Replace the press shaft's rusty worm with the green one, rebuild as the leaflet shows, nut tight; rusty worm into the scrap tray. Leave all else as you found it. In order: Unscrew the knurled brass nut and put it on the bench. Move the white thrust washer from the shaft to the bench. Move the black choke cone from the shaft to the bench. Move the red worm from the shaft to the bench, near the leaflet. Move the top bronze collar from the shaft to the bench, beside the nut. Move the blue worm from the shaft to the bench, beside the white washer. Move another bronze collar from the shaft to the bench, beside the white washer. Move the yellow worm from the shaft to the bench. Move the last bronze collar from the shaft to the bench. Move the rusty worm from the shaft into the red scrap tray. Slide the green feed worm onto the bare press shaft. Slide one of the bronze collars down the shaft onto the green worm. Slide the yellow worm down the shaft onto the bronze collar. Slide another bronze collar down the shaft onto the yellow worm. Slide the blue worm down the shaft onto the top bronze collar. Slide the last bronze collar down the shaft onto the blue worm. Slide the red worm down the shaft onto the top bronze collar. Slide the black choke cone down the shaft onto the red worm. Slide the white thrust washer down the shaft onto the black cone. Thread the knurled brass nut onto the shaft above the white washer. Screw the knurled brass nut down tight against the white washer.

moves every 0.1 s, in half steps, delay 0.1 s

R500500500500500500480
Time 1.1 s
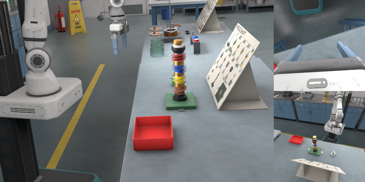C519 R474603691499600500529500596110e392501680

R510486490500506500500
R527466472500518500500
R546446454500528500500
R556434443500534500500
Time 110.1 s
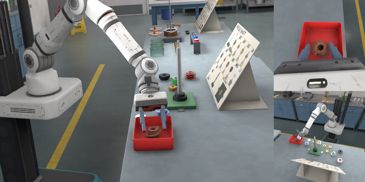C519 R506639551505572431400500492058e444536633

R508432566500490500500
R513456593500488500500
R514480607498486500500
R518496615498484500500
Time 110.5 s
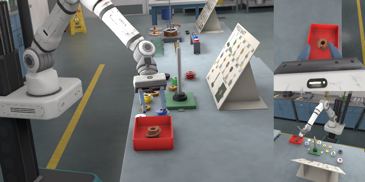C519 R508625563510571431401500486058e438526643

R518496615498482500500
R516496615500484500500
R518496615500484500500
R520498614500482498500
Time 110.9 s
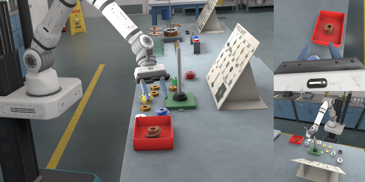C519 R511624587518570431403500474058e436520654

R522500614500480498500
R526502613500478500500
R530502614498476500500
R532504614498474498500
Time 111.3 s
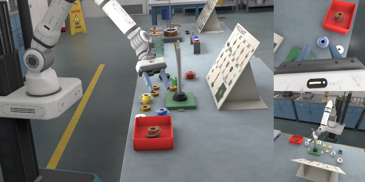C519 R515624608527570433407500463058e434517665

R532504614498474498500
R531504612500474498500
R534504613500474498500
R534504613498474498500
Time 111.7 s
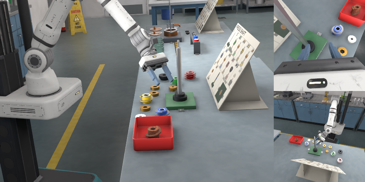C519 R522625634540568439416500445058e435516674

R534504613498472498500
R532504614500472498500
R532504614500474498500
R532504616500474498500
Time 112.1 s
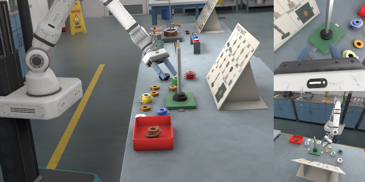C519 R528625658552567447428500430058e435517683

R534504613500474498500
R532504614500472498500
R531508610498474498500
R524526587500480498500
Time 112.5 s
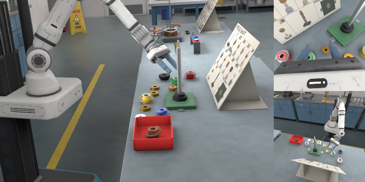C519 R534626678561566455440500420058e437519691

R516544556500486498500
R507536525
hold
hold
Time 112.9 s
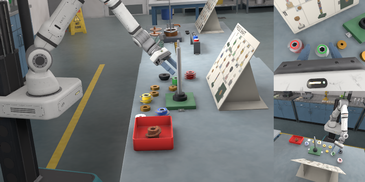C519 R538633695567564463451500413058e442523697

hold
hold
hold
R500500500500500500525
hold
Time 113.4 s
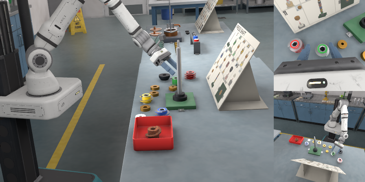C519 R538633695567564463451500413058e442523697

hold
hold
hold
hold
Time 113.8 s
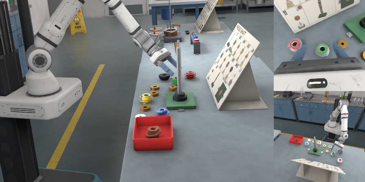C519 R538633695567564463451500413083e442523697

R502508498
R504524491
R504540489
R501550494
